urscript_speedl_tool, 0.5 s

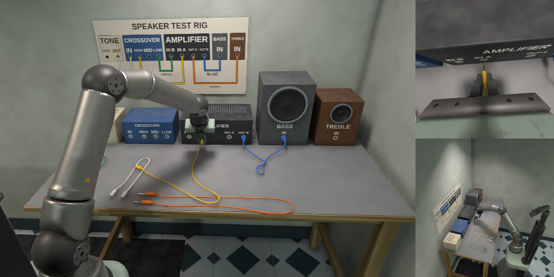R -40 582 1007, 3 88 47, 100 0 -6, 10. Base. Camera 1431, -1 49 87, 100 3 0

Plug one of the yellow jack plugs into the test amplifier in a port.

speedl(in_tool([0.030, 0.001, 0.015, 0.00, 0.00, 0.00]), a=5)
rq_move(255)
set_base([0.000, 0.000, 0.000])
